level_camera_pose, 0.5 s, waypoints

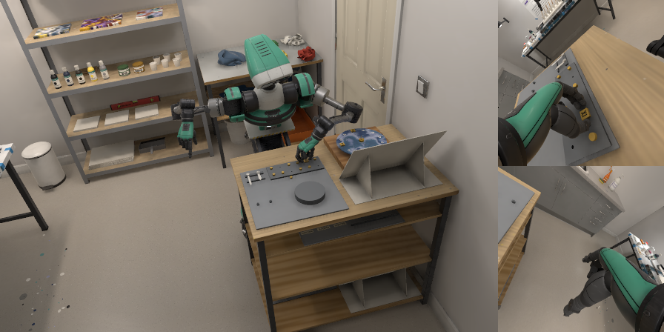R -408 1069 1648, 0 100 0, -14 0 -99, 70, tips 15 -12 123, 16 102 125, 6 44 74, -10 40 66, -22 39 60. L 146 1212 1675, 1 100 1, 98 -1 20, 29, tips 15 -25 124, 24 -69 125, 6 -69 125, -10 -40 66, -21 -39 60. Base. Camera 1246, -7 59 81, 99 12 0
R398767662500600500486500401070t500500500i500500500m500500500r500500500l500500500 L537803669501600501598499520029t500500500i500500500m500500500r500500500l500500500 B500500500

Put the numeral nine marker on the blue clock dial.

Ri500503499 L537804669501600501598499520029m500501500
